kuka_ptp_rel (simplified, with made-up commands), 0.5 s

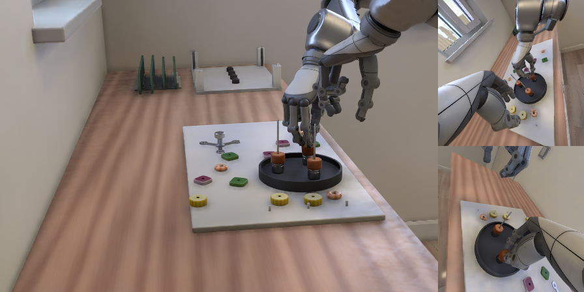R joints 87 65 -87 132 61 -48 54, 557 -82 80, -3 1 -100, 71 71 -2, 6, tips 17 39 134, 26 62 136, 7 62 136, -11 43 71. L joints 110 73 -96 136 84 -42 43, 530 98 189, 0 0 -100, -64 77 0, 39, tips 14 -23 135, 26 -78 135, 7 -79 135, -11 -43 72. Torso joints 625. Base. Camera 824 1085 473, -7 -94 -32, -100 8 -3

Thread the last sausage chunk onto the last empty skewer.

R: PTP_REL {A1 -0.84, A2 -0.36, A3 -0.16, A4 -0.22, A5 -1.08, A6 0.11, A7 0.24}
R: GRIP(8.8)
R: SET_index({index_x -0.6, index_y 0.4, index_z -0.9})
R: SET_middle({middle_x -0.1, middle_y -0.9, middle_z -1.0})
L: PTP_REL {A1 -0.03, A2 -0.07, A3 -0.01, A4 -0.13, A5 0.08, A6 0.02, A7 -0.10}
L: GRIP(39.3)
